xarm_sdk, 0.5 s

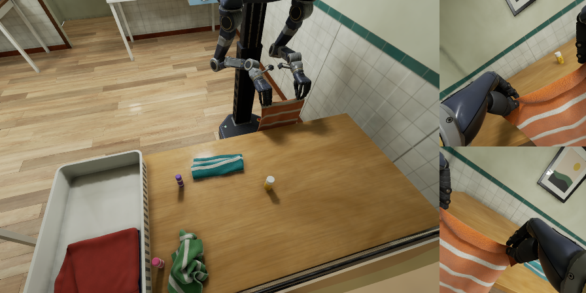R 462 -92 993, 51 12 -85, 86 0 52, 1, tips 15 36 125, 22 51 126, 3 52 126, -13 47 122, -28 49 109. L 462 93 993, 51 -12 -85, -86 0 -52, 0, tips 15 -37 124, 22 -53 126, 1 -51 126, -12 -47 122, -28 -48 109. Base. Camera 1216 -566 1733, -58 14 -80, 25 97 -1
right.set_servo_cartesian([462.3, -92.1, 993.2, 148.8, -5.9, 93.8])
right.set_gripper_position(7)
right.move_thumb(15.0, 35.5, 124.5)
right.move_index(21.7, 50.9, 125.9)
right.move_middle(2.6, 51.7, 126.3)
right.move_ring(-12.7, 47.4, 121.8)
right.move_little(-27.7, 49.0, 109.4)
left.set_servo_cartesian([461.7, 92.7, 993.3, -148.8, -5.9, -93.4])
left.set_gripper_position(0)
left.move_thumb(14.8, -37.3, 124.5)
left.move_index(21.5, -53.1, 126.2)
left.move_middle(1.4, -50.6, 126.5)
left.move_ring(-12.3, -47.0, 121.8)
left.move_little(-27.5, -48.5, 109.4)
base.move(0.0, 0.0, 0.0)

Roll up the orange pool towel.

right.set_servo_cartesian([492.0, -92.0, 932.7, 148.1, -6.1, 93.9])
right.set_gripper_position(0)
right.move_thumb(19.2, 68.3, 109.1)
right.move_index(18.6, 30.0, 115.9)
right.move_middle(4.7, 41.2, 120.1)
right.move_ring(-12.7, 48.0, 121.7)
right.move_little(-27.7, 49.8, 109.4)
left.set_servo_cartesian([491.1, 92.5, 933.0, -148.4, -6.1, -93.5])
left.move_thumb(18.8, -69.3, 109.0)
left.move_index(19.2, -33.2, 116.9)
left.move_middle(5.2, -39.2, 120.0)
left.move_ring(-12.3, -47.2, 121.7)
left.move_little(-27.7, -49.0, 109.4)
base.move(-0.1, 0.0, 0.0)
